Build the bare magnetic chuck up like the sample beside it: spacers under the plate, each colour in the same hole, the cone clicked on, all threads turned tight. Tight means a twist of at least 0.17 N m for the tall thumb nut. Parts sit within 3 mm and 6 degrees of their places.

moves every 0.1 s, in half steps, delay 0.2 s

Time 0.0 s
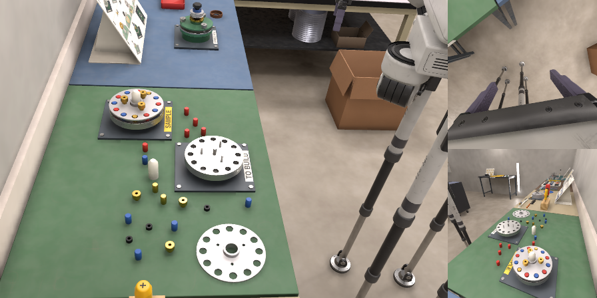C540 R601644591501600500520500598110e679629599

hold
B503503505
B512510517
B524520533
B534530547
B540536557
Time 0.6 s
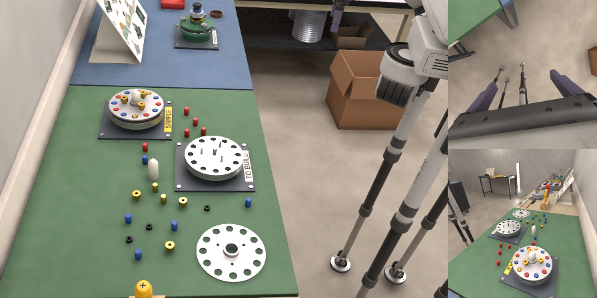C540 R596644587501600500517500599110e675629598

B541538560
B539536557
B533531549
B525522536
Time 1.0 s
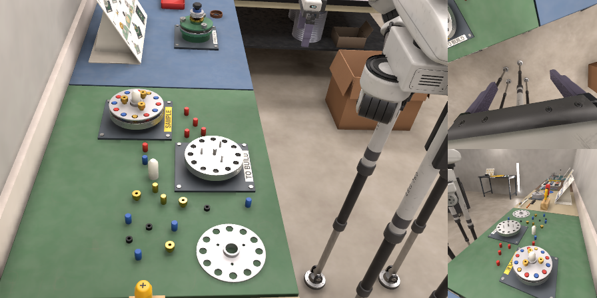C540 R566644557501600500500500600110e645629583

B513511519
hold
hold
hold
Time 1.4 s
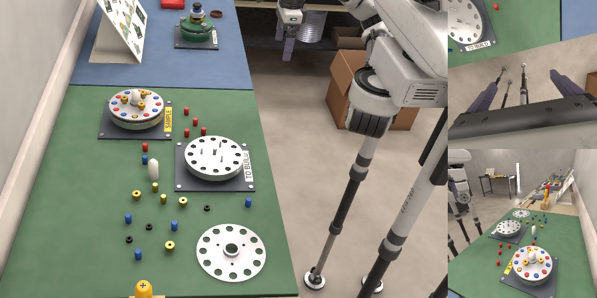C540 R552645538501600501491499600110e625629569

hold
hold
hold
R499500497500500500460
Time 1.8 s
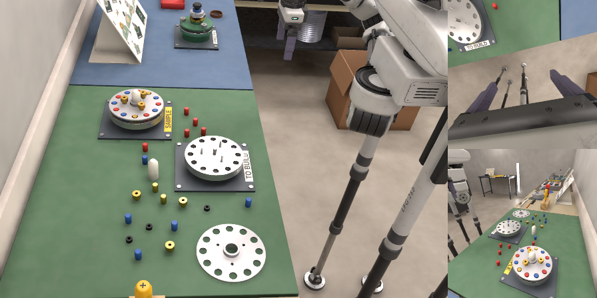C540 R553644540501600500492500600110e626629569

R495506489500500500460e506482492
R487512477500500500460e510466485
R478522454e492464487
R467532431500500500460e465476498
R457540417499500502460e437490508
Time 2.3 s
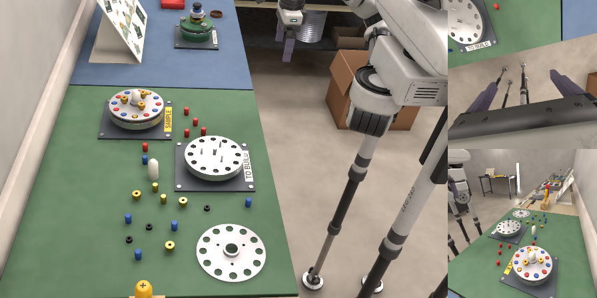C540 R551646537501600500492500600107e626625568

R454542411499500502460e424492509
R457544407499500502463e413492504
R457544407e398502503
R454544408e388510501
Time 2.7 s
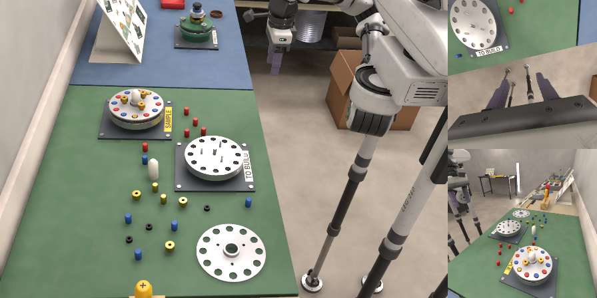C540 R543653521501600500492500600049e615621568

R452544407e389502489
R455544406e383510483
R457544407e384508474
R454544408e382516468
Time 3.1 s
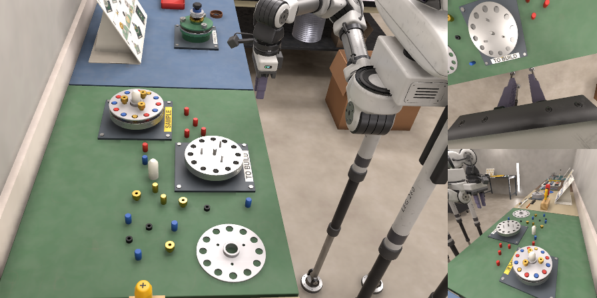C540 R534663502501600501492500600027e593621568

R454544408e383520459
R455544406
R454544408e395522445
R455544409499498502500e397534442
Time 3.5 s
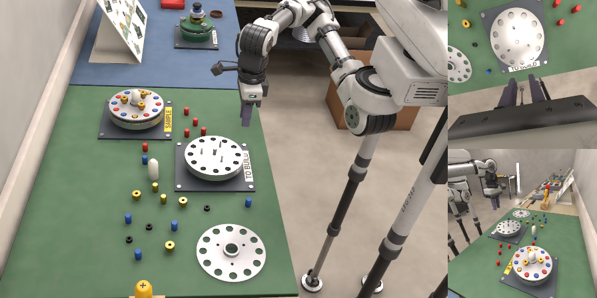C540 R525672483501600501492499600027e568624561

R454544408
R454544408
R455546409
R459550419
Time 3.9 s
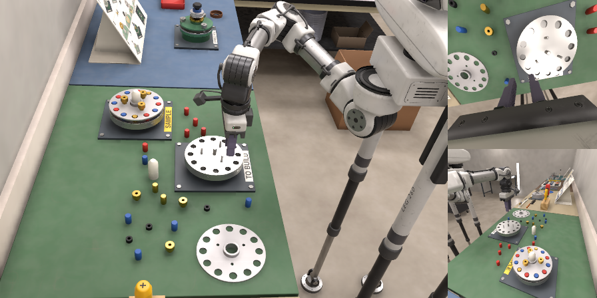C540 R515681464501600501491500600027e547629548

R464556432
R476558454e466520457
R485554475
R491540492
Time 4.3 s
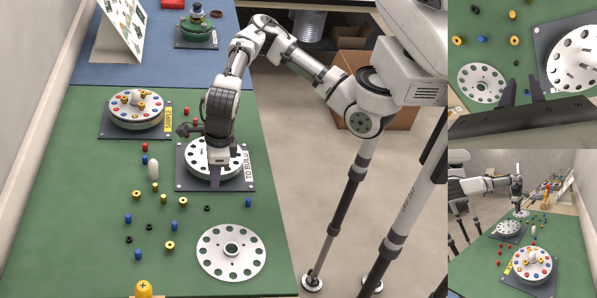C540 R507691447501600501491499600027e533633533

R497526498
R498516499
R500508500
hold
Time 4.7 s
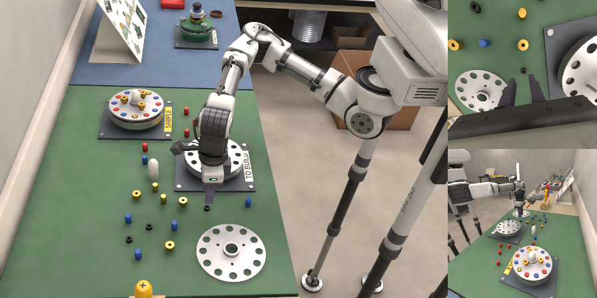C540 R505700443500600500491500600027e530636530

hold
R500500500
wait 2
R501512503
R499524504
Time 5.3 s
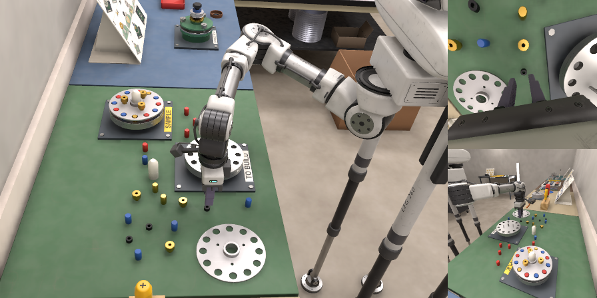C540 R505701443500600500491500600027e529637530

R498538506
R498544503
R499540502e497512501
R500526500
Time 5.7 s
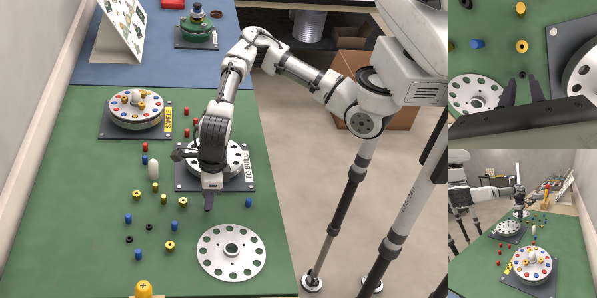C540 R505707444500600500491500600027e529639531

R500512500
R500504500
hold
R500500500500500500473
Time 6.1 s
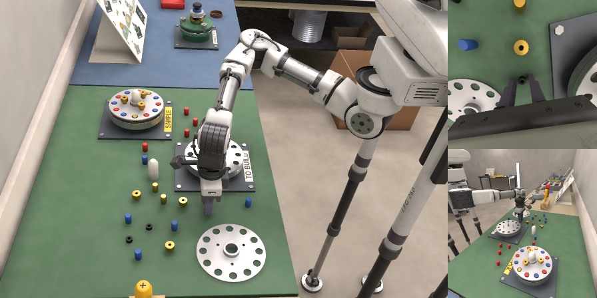C540 R505712444500600500491500600027e529642530

R500500500
hold
hold
hold
hold
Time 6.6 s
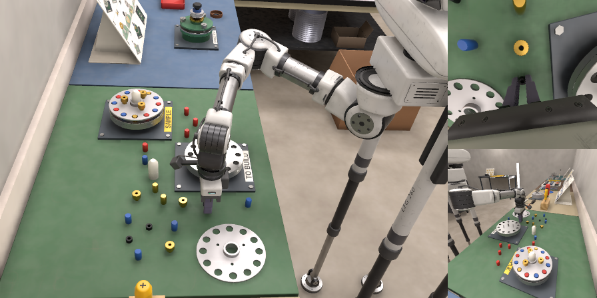C540 R505712444500600500491500600014e529642530

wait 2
R500486500
R501470503
R502446508
R502430518
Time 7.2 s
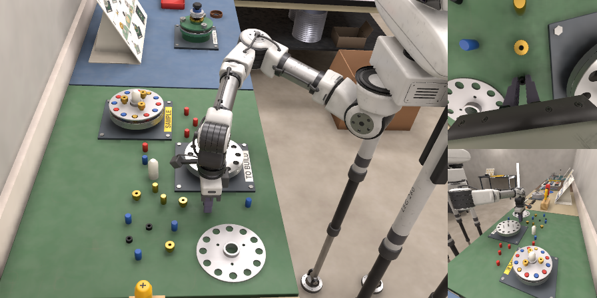C540 R505710444500600500491500600014e529641531

R506422541e534460535
R510428567
R514446589
R515468602
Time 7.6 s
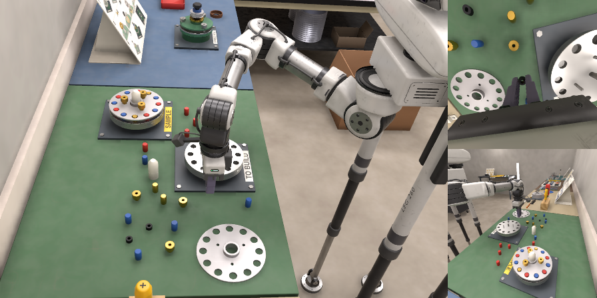C540 R506696450500600500491500600014e533635535

R517482611e578498577
R517486611
R516488608503500499500
R516492598
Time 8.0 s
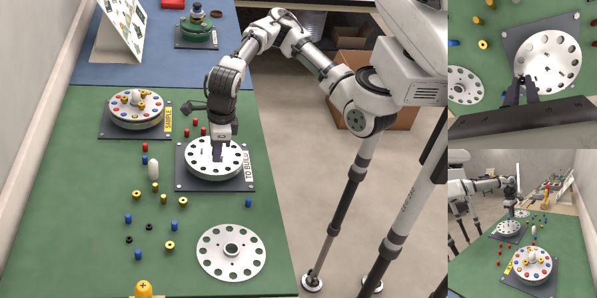C540 R509689472500600500491500600014e547633551

R510504574e558510539
R507516551e539508524
R504522527
R500520510
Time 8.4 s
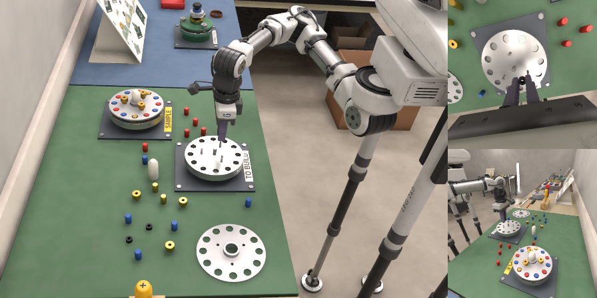C540 R512689490500600500491500600014e563636563

R499514502
R500508500
hold
hold
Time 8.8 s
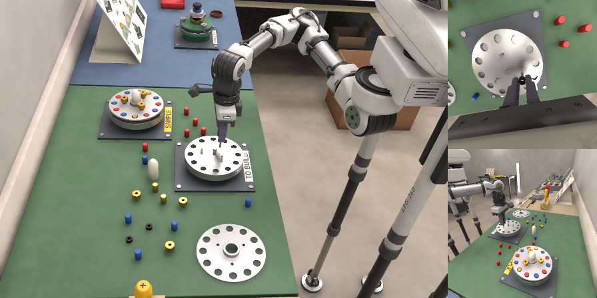C540 R512692492500600501491499600014e565637564

hold
R500502500
R500504500
R500508500
R500510500
R500512500
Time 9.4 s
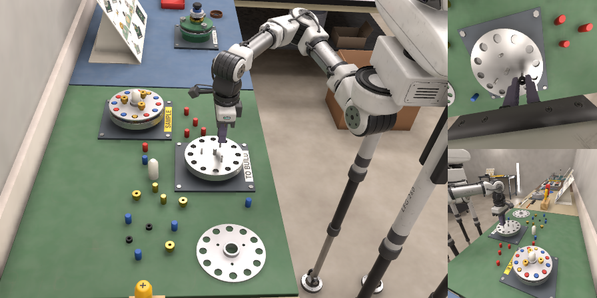C540 R512693492500600501491499600014e565638564

R500512500
R500512500
R500512500
R500512500
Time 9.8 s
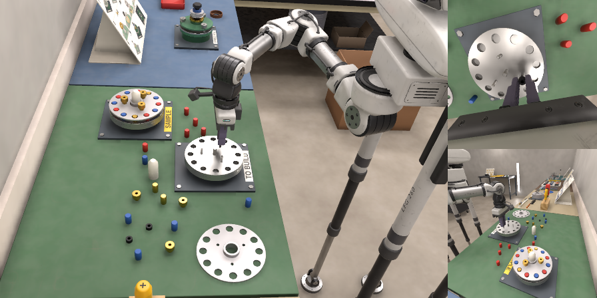C540 R512695492500600501491499600014e565639565

R500512500
R501512498
R500510500
R500508500
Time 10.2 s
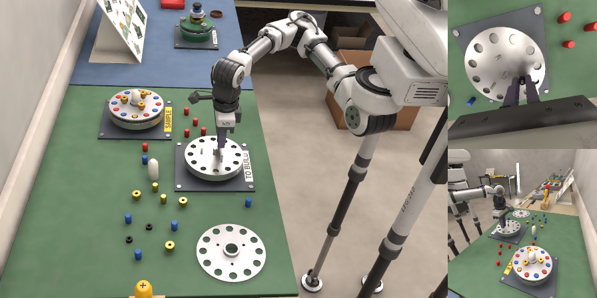C540 R512698492500600501491499600014e565641565

R500506500500500500513
R500504500
hold
hold
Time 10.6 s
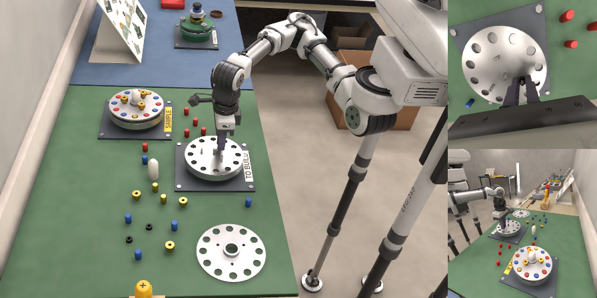C540 R512700492500600501491499600014e565642565

hold
hold
hold
hold
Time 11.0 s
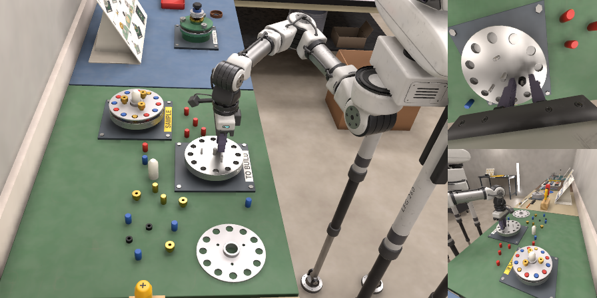C540 R512700492500600501491499600027e565642565

R500486500
R497472498
R492456487e489474488
R481448470e473466476
R467460446e444470457
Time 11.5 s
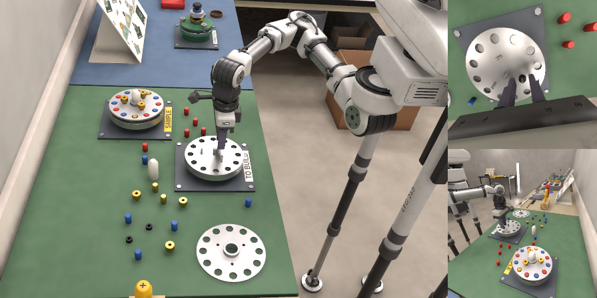C540 R512696492500600501491499600027e565640565

R453482424e423482443
R443500410e412492430
R439508405e412498423
R439510405e417502419
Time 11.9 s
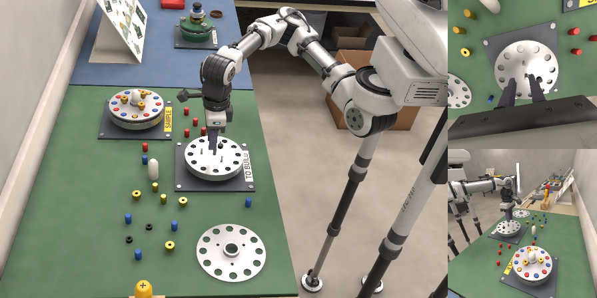C540 R504689479500600501491499600027e554635557

R439512405e425504418
R439512405e432504412
R438512402
R438510402
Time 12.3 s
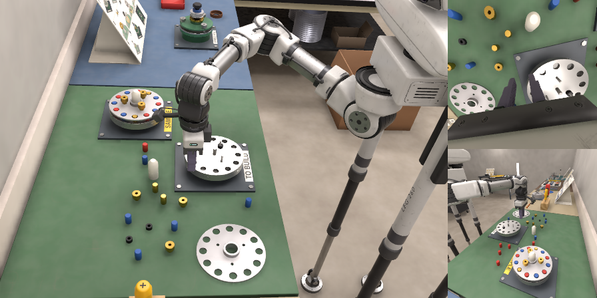C540 R491691460501600501491499600027e537635540

R439512405
R439512408e459512404
R443514413e466510404
R455520431
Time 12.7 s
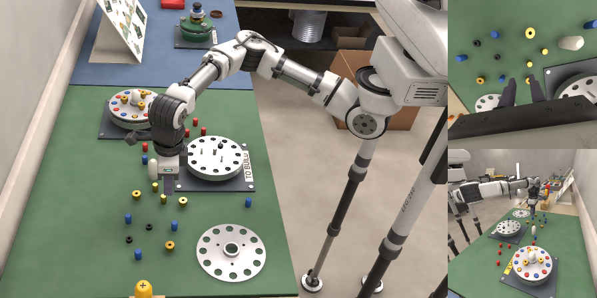C540 R479693440501600501491499600027e524637520

R468528454
R481528478
R491522492
R498514499
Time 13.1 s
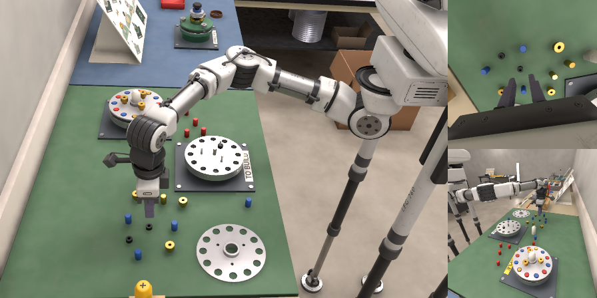C540 R470698427501600501491499600027e519641503

R500508500
hold
hold
hold
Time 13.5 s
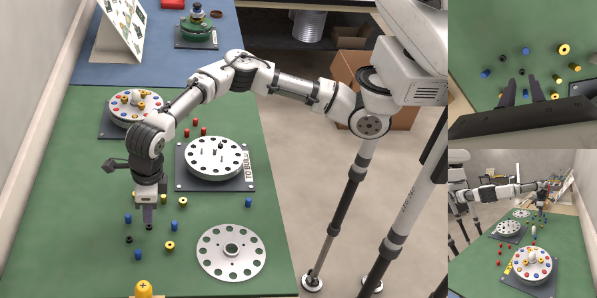C540 R470701426500600501491499600027e518643502

hold
hold
hold
R502500501
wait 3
R500512500
R502528501
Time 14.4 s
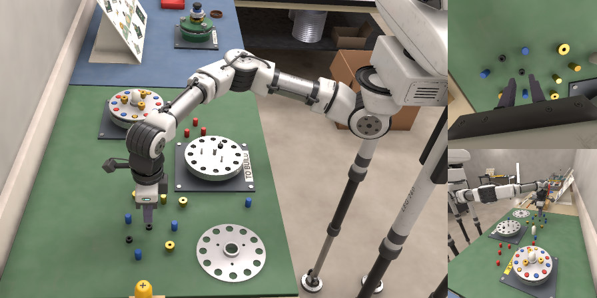C540 R470701426500600500491500600027e518643502

R502542501e499514504
R502546501
R502540501
R500530500
